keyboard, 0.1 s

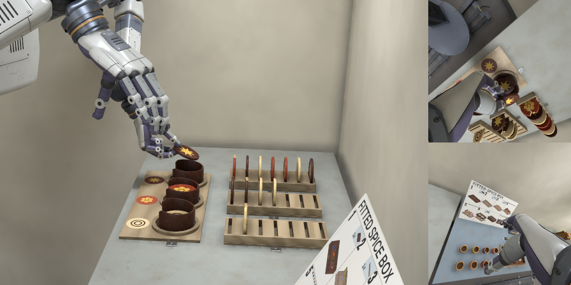R -124 294 937, 0 100 0, 90 0 -44, 96, tips 15 -12 123, 21 106 124, 4 106 125, -13 107 122, -28 104 102. L -93 602 1649, 92 39 -4, 39 -92 1, 2, tips 15 -37 124, 23 -54 126, 6 -55 125, -10 -43 56, -22 -42 51. Base. Camera 1511, 1 33 94, 100 -2 0

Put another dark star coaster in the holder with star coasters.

L> f3 w1 i1 e1 x2
